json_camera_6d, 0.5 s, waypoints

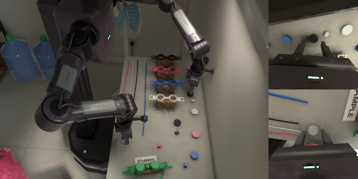R -41 224 1159, 0 65 76, 18 75 -64, 50. L 313 -8 1326, 0 65 76, -32 72 -62, 50. Base. Camera 1057, -1 -65 -76
{"right": {"position": [-0.041, 0.224, 1.159], "rotation": [0.984, -0.136, 0.113, 0.177, 0.747, -0.640], "gripper": 0.050}, "left": {"position": [0.313, -0.008, 1.326], "rotation": [0.946, 0.247, -0.210, -0.325, 0.719, -0.615], "gripper": 0.050}, "base": [0.000, 0.000, 0.000]}

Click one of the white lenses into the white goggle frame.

{"right": {"position": [-0.040, 0.225, 1.162], "rotation": [0.984, -0.138, 0.111, 0.177, 0.743, -0.645], "gripper": 0.050}, "left": {"position": [0.312, 0.010, 1.345], "rotation": [0.943, 0.250, -0.220, -0.333, 0.714, -0.616], "gripper": 0.050}, "base": [0.000, 0.000, 0.000]}
